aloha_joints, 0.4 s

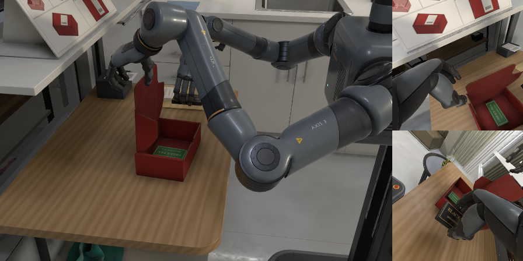R joints 28 50 -14 113 85 -86 -45, 536 -185 909, 12 0 -99, 6 100 1, 51, tips 17 11 124, 26 79 124, 6 79 125, -15 77 121. L joints 56 42 -25 106 57 -88 53, 633 88 1081, -4 -34 -94, -99 11 0, 43, tips 17 -17 123, 26 -77 125, 6 -77 124, -15 -77 121. Torso joints 585. Base. Camera 371 998 1487, 10 -85 -51, -99 -12 1
[0.973, 0.738, -0.433, 1.854, 1.002, -1.541, 0.926, 0.45, 0.017, -0.017, 0.123, 0.026, -0.077, 0.125, 0.006, -0.077, 0.124, -0.015, -0.077, 0.121, 0.488, 0.868, -0.242, 1.972, 1.491, -1.508, -0.782, 0.53, 0.017, 0.011, 0.124, 0.026, 0.079, 0.124, 0.006, 0.079, 0.125, -0.015, 0.077, 0.121, 0.585, 0.000, 0.000, 0.000]

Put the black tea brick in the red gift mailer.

[0.973, 0.738, -0.432, 1.854, 1.003, -1.541, 0.926, 0.45, 0.017, -0.016, 0.123, 0.026, -0.077, 0.125, 0.006, -0.077, 0.124, -0.016, -0.078, 0.121, 0.676, 0.679, -0.491, 1.908, 1.279, -1.411, -0.562, 0.38, 0.018, 0.025, 0.122, 0.025, 0.071, 0.124, 0.006, 0.074, 0.124, -0.015, 0.076, 0.121, 0.585, 0.000, 0.000, 0.000]
